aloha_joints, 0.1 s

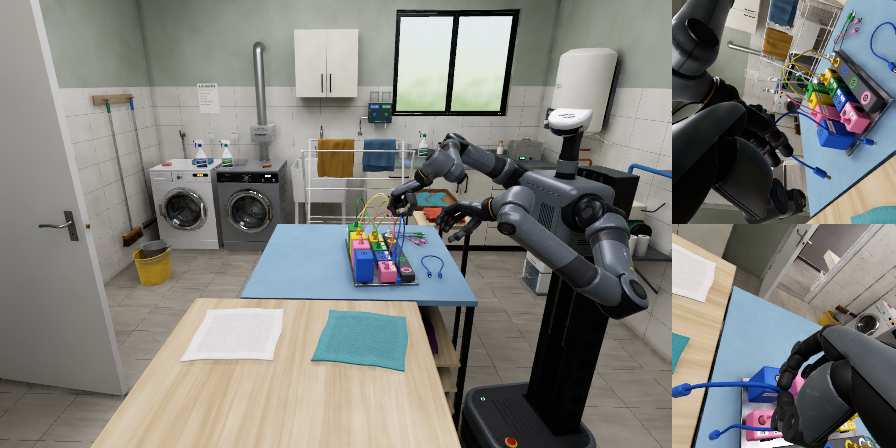R joints 112 40 -88 93 80 -93 107, 626 -8 308, 1 1 -100, 83 -56 0, 0, tips 18 39 108, 25 54 109, 6 45 63, -14 43 56. L joints 26 59 4 106 -79 69 109, 541 187 320, 62 -21 -75, 2 97 -26, 36, tips 17 -21 124, 26 -73 124, 6 -73 124, -15 -73 121. Torso joints 704. Base. Camera 1021 1207 736, -13 -93 -34, -99 14 0
[0.458, 1.022, 0.064, 1.854, -1.385, 1.213, 1.897, 0.37, 0.017, -0.021, 0.124, 0.026, -0.073, 0.124, 0.006, -0.073, 0.124, -0.015, -0.073, 0.121, 1.948, 0.705, -1.543, 1.618, 1.403, -1.621, 1.875, 0.00, 0.018, 0.039, 0.108, 0.025, 0.054, 0.109, 0.006, 0.045, 0.063, -0.014, 0.043, 0.056, 0.704, 0.000, 0.000, 0.000]

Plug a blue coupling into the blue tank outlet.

[0.455, 1.023, 0.068, 1.853, -1.383, 1.214, 1.893, 0.37, 0.017, -0.020, 0.123, 0.026, -0.074, 0.124, 0.006, -0.072, 0.125, -0.015, -0.073, 0.121, 1.948, 0.672, -1.531, 1.591, 1.400, -1.611, 1.862, 0.00, 0.018, 0.047, 0.104, 0.024, 0.047, 0.105, 0.006, 0.045, 0.064, -0.013, 0.043, 0.056, 0.704, 0.000, 0.000, -0.020]
